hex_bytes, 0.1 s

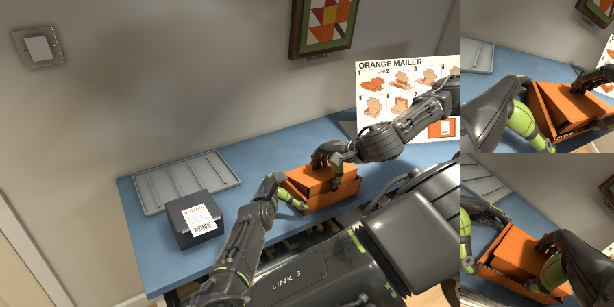R 241 537 643, -6 99 15, -41 -16 90, 61, tips 14 5 124, 21 80 125, 4 82 125, -13 77 122, -27 80 109. L 152 579 622, 79 49 37, 43 0 -90, 96, tips 14 22 118, 21 -115 118, 4 -114 121, -12 -109 120, -28 -108 100. Base. Camera 620, -2 58 82, 100 4 0

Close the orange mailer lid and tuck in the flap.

8057F68038008008008517FF81F7FF8007E78008017F580C800800800800800800800800800800800800000800800800800800800800800800800800800800800800800800800
